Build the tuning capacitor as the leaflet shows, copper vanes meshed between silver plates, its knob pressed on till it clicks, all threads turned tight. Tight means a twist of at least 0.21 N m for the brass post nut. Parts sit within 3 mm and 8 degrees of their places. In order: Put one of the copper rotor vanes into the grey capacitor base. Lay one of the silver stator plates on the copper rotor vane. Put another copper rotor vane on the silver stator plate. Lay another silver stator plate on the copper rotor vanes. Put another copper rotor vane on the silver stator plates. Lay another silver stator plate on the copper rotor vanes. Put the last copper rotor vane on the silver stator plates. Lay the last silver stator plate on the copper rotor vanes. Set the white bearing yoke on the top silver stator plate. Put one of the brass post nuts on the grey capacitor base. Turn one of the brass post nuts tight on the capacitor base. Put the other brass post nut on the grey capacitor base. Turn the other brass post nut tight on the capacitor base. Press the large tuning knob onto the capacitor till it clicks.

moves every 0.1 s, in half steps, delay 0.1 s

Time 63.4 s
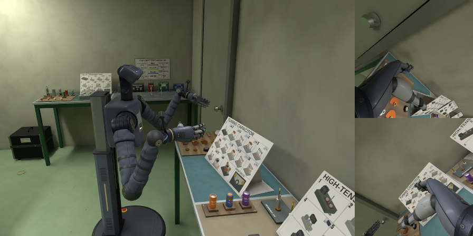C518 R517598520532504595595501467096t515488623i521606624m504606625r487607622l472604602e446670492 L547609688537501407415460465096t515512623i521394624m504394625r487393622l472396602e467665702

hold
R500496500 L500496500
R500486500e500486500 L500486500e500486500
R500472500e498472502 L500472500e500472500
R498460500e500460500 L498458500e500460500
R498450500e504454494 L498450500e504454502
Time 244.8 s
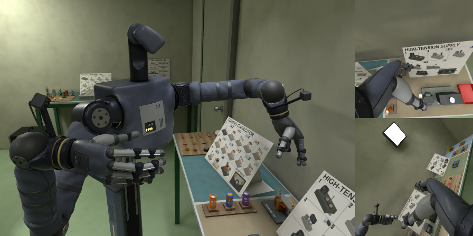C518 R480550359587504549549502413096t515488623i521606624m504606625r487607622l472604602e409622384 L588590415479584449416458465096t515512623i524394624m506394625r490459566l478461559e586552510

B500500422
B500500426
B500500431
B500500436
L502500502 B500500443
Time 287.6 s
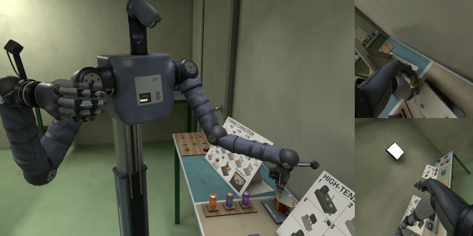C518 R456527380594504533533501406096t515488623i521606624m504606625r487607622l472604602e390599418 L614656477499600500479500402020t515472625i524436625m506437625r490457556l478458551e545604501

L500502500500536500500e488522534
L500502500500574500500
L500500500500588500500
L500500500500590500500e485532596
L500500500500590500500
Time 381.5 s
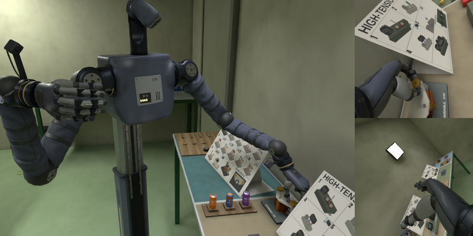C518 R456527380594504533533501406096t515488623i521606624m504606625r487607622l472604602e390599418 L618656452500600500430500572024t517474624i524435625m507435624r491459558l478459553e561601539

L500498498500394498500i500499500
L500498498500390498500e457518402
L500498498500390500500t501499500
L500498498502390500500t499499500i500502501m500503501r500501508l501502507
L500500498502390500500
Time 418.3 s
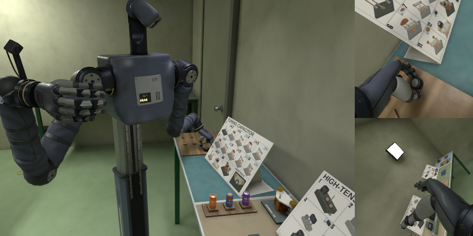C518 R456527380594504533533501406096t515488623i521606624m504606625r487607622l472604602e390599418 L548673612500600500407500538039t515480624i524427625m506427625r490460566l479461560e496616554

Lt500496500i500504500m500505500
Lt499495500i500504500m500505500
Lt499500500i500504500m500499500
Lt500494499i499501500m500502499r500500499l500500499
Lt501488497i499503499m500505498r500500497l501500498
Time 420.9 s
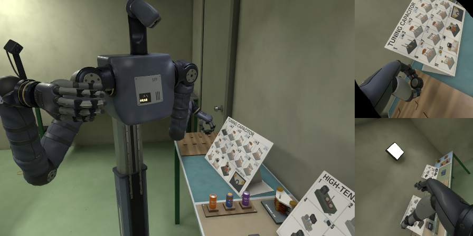C518 R456527380594504533533502406096t515488623i521606624m504606625r487607622l472604602e390599418 L549638610523597512411516543029t516476624i524432625m506433625r490458556l478458551e499618547

L506392486516508470500e504500504
L514394480514508470500e500500508
L530402470510508476500e490498510
L544410460506510480500e486496514
L560424448502510486500e490496516
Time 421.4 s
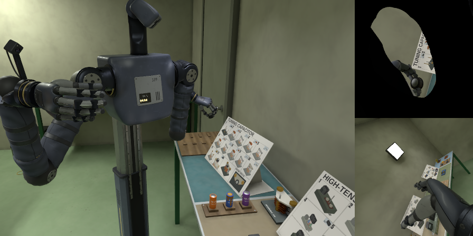C518 R456527380594504533533501406096t515488623i521606624m504606625r487607622l472604602e390599418 L553609605547585523420530552029t516476624i524432625m506433625r490458556l478458551e499618547

L570440442498510492500e492496520
L578454438492510496500e512496522
L582464434490510500500e540500518
L586470434488512502500e558500514
L586472433488512502500e564498514
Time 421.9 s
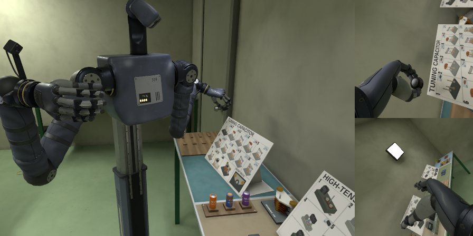C518 R456527380594504533533501406096t515488623i521606624m504606625r487607622l472604602e390599418 L572593589554583515427537558029t516476624i524432625m506433625r490458556l478458551e501617553

L584474432488510504500e566498510
L582476430490510504500e566496504
L578476424490510502500e558494500
L572480418490508504500e536492514
L563486412492508504500e530494510
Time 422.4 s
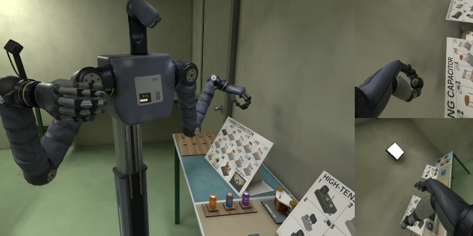C518 R456527380594504533533501406096t515488623i521606624m504606625r487607622l472604602e390599418 L595587569552585501432540561029t516476624i524432625m506433625r490458556l478458551e519616555

L555492408494508504500e536496492
L547496400496506506500e540498474
L539500396498506506500e536498468
L531504392500506506500e530500466
L523508390500504508500e526502464
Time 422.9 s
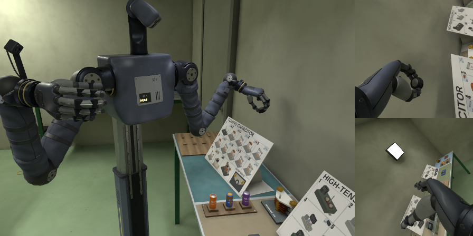C518 R456527381594504533533501406096t515488623i521606624m504606625r487607622l472604602e390599418 L608585546547588495434539564029t516476624i524432625m506433625r490458556l478458551e529615553

L517510390500504508500e526500460
L515510390502504506500e526500458
L515512390502504508500e526498456
L515514390502504508500e526494452
L513520392502502510500e520496448
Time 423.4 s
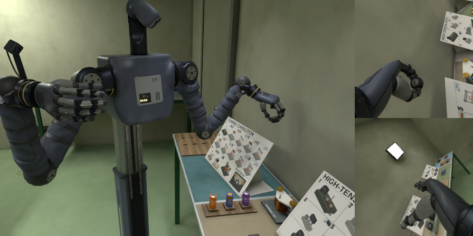C518 R456527380594504533533501406096t515488623i521606624m504606625r487607622l472604602e390599418 L614588513539592494433533567029t516476624i524432625m506433625r490458556l478458551e536614542

L511530394500500512500
L507542398498496512500
L503554406498492514500
L496570418498488516500i500506499r500499500e488504482
L492584432498484518500e490506514
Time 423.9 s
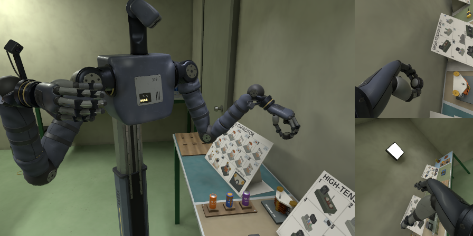C518 R456527380594504533533502406096t515488623i521606624m504606625r487607622l472604602e390599418 L617598485528596496428524566029t516476624i524432625m506433625r490458556l478458551e538614528

L490596448498480520500e488506522
L486602460498478520500e482506514
L484604466498478518500e484506514
L484604468500478518500e492504512
L486596472502478516500e496502504
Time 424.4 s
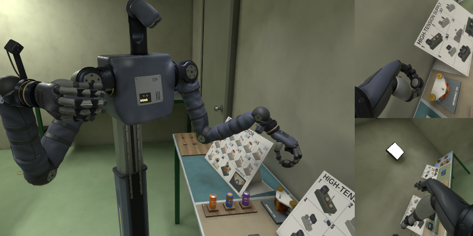C518 R456527380594504533533501406096t515488623i521606624m504606625r487607622l472604602e390599418 L613624470511599498414511551029t516476624i524432625m507433625r490457556l478458551e535615531

L488588476502482514500e490502492
L490572484500488510500e494502498
L494556492500492506500e502500512
L498534498e506498512
L500514500
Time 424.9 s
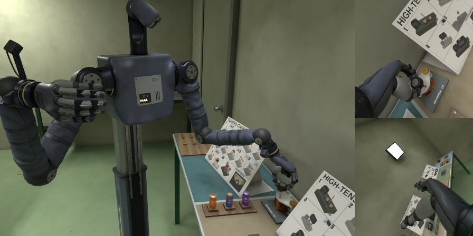C518 R456527380594504533533502406096t515488623i521606624m504606625r487607622l472604602e390599418 L610646465500600500407500538029t516476624i524432625m507433625r490457556l478458551e534616532

hold
hold
hold
hold
L498510498
L494520496500500498500
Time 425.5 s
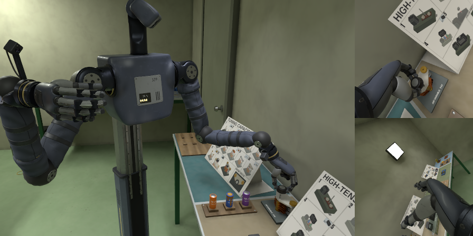C518 R456527380594504533533501406096t515488623i521606624m504606625r487607622l472604602e390599418 L610648465500600500407500537029t516476624i524432625m507433625r490457556l478458551e534615532

L494524496
L498524498
L500518500
L500514502
Lt502485497
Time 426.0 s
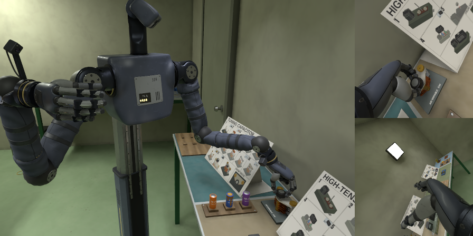C518 R456527380594504533533501406096t515488623i521606624m504606625r487607622l472604602e390599418 L609653464501600500407501537029t515476624i524432625m506433625r490457556l478458551e533616532

hold
L500500498
hold
Lt502482495i499507498m499508497
L500506500t503473492i498512497m499513495
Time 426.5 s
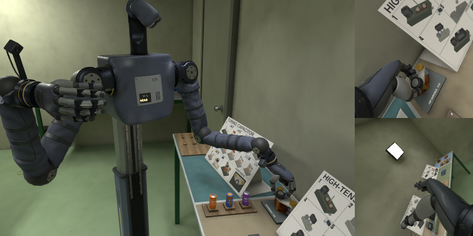C518 R456527380594504533533502406096t515488623i521606624m504606625r487607622l472604602e390599418 L609654464500600500407500537029t516476625i524432625m506433625r490457556l478458551e532616532

L500512500t503471490i498513496
L500516500t503471490i498514496m500514494
L500518500
L500524500
L500530500
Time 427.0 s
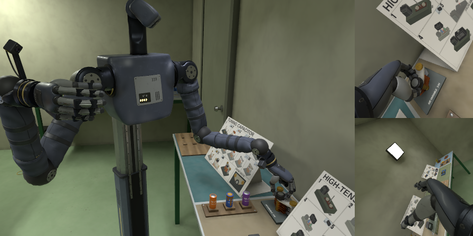C518 R456527381594504533533501406096t515488623i521606624m504606625r487607622l472604602e390599418 L609656464501600500407501537027t516476624i524433625m506434624r490457556l478458551e532616533

L500534500
L498536500
L498534500
Lt503468490m500511497
L498524500
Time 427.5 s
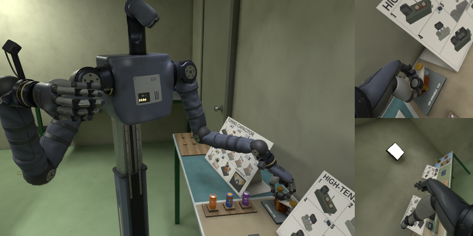C518 R455527381594503533533501406096t515488623i521606624m504606625r487607622l472604602e390599418 L610656464503600499407503537027t515477624i524434625m506435623r490457556l478458551e532616532

L498514500
L498506500
L498498500
L498494498
L498492498
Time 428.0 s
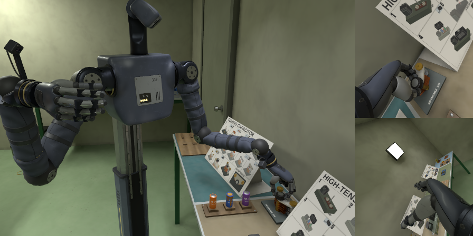C518 R456527380594504533533501406096t515488623i521606624m504606625r487607622l472604602e390599418 L609656464501600500407501537027t515476624i524433625m507435624r490457556l478458551e532616533

L498490498t502470490m499514495
hold
L500492498
hold
Lt502477494i498510497m500511496
L500496498t500492499i499504500m500504499
L500498498t500501500i500499500m500499500
Lt500501500i501497500m500497500
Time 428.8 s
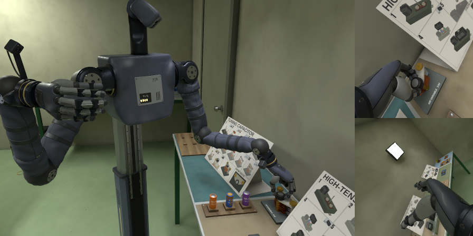C518 R457527380594504533533501406096t515488623i521606624m504606625r487607622l472604602e390599418 L609656464501600500407500537028t515477625i524433625m506434625r490457556l478458551e532616532

L498500500t500502499i501496500m500496500
Lt500503499i500495500m500496500
L498500502t500509499i500490500m500490500r500502503l500502503
L500498502t500507500i499492500m500491500r500503504l500501503
L500494502t500504500r500502506l501502506
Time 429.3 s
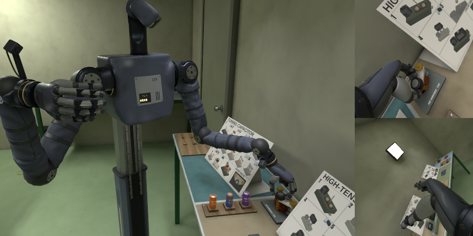C518 R456527380594504533533501406096t515488623i521606624m504606625r487607622l472604602e390599418 L609655464501600500407501538041t515483624i524426625m506427625r490458557l478459551e532616532

L500488500t501500500l501500504
L500484500t500499500m500499500l500500503
L500478500t500499500r500500502l500500502
L498472500498500498500r500500502
L486458500492500492500r500500502
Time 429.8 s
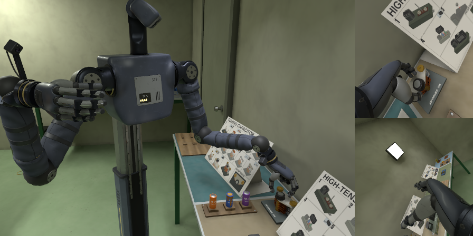C518 R456527380594504533533501406096t515488623i521606624m504606625r487607622l472604602e390599418 L609652464501600500407500537050t515486624i524421625m506421625r490460563l478460557e533616532

L472446500486500484500r500500502l500500501e472508530
L456430498484500478500e472506542
L446422494484500480500l501501501e476504542
L442426492488500488500e476504522
L444438490492500496500e478504504
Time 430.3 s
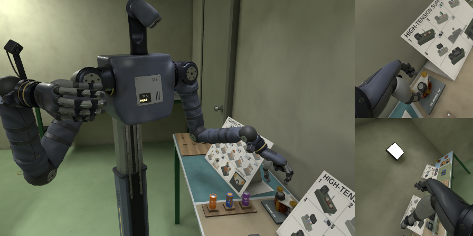C518 R456527380594504533533501406096t515488623i521606624m504606625r487607622l472604602e390599418 L601635463515598489409518536050t515486624i524421625m506421625r490460566l478460559e527617540

L450456490494500498500e490502510
L458470492494502496500e500498520
L476488498e502498518
L492502500e500500508
L500504500500500500500e500500502
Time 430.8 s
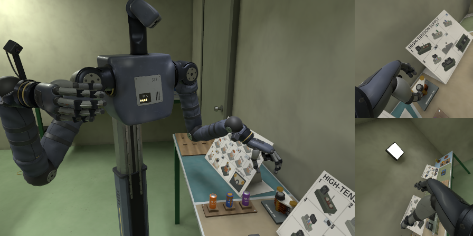C518 R456527380594504533533502406096t515488623i521606624m504606625r487607622l472604602e390599418 L589624460519597483410524536050t515486624i524421625m506421625r490460566l479461560e524617543

hold
hold
hold
hold
hold
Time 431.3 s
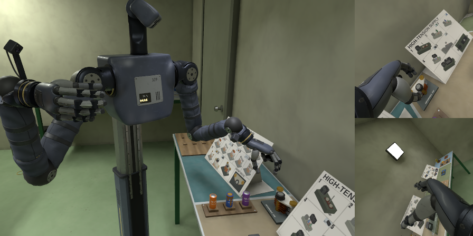C518 R456527380594504533533501406096t515488623i521606624m504606625r487607622l472604602e390599418 L589625460519597483410524536050t515486624i524421625m506421625r490460566l479461560e524617544

hold
hold
hold
hold
hold
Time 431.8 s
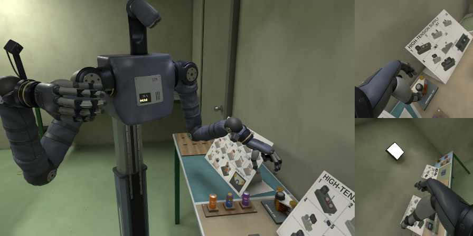C518 R456527380594504533533501406096t515488623i521606624m504606625r487607622l472604602e390599418 L589625461519597483410524536050t515486624i524421625m506421625r490460566l479461560e524617544

hold
hold
hold
hold
hold
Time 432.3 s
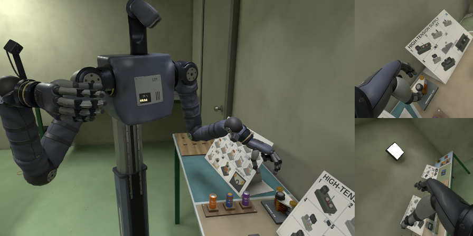C518 R456527380594504533533501406096t515488623i521606624m504606625r487607622l472604602e390599418 L589625461519597483410524536050t515486624i524421625m506421625r490460566l479461560e524617544

done
